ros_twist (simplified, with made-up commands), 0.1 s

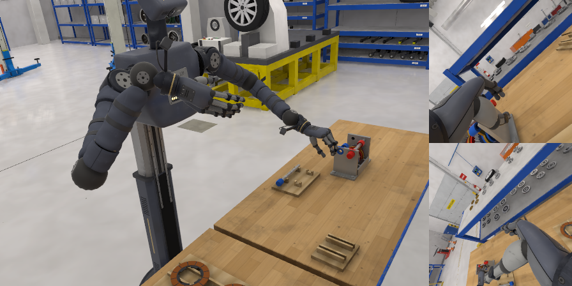R 480 -174 552, 20 96 -21, 89 -27 -37, 96, tips 15 -12 123, 21 106 124, 4 106 125, -13 107 122, -28 104 102. L 551 390 129, 51 1 -86, -85 15 -50, 35, tips 15 -22 124, 23 -71 126, 7 -72 125, -10 -40 65, -22 -39 59. Base. Camera 1055 -921 827, -59 69 -41, 78 62 -8

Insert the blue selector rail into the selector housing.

right_twist: {linear: {x: 0.000, y: 0.000, z: 0.000}, angular: {x: 0.00, y: 0.00, z: 0.00}}
right_gripper: {position: 0.096}
right_thumb: {thumb_x: 0.000, thumb_y: 0.000, thumb_z: 0.000}
right_index: {index_x: 0.000, index_y: 0.000, index_z: 0.000}
right_middle: {middle_x: 0.000, middle_y: 0.000, middle_z: 0.000}
right_ring: {ring_x: 0.000, ring_y: 0.000, ring_z: 0.000}
right_little: {little_x: 0.000, little_y: 0.000, little_z: 0.000}
left_twist: {linear: {x: -0.197, y: -0.106, z: -0.001}, angular: {x: -0.11, y: -0.03, z: 0.07}}
left_gripper: {position: 0.035}
left_thumb: {thumb_x: 0.000, thumb_y: 0.000, thumb_z: 0.000}
left_index: {index_x: 0.000, index_y: 0.000, index_z: 0.000}
left_middle: {middle_x: 0.000, middle_y: 0.000, middle_z: 0.000}
left_ring: {ring_x: 0.000, ring_y: 0.000, ring_z: 0.000}
left_little: {little_x: 0.000, little_y: 0.000, little_z: 0.000}
cmd_vel: {linear: {x: 0.000, y: 0.000}, angular: {z: 0.00}}
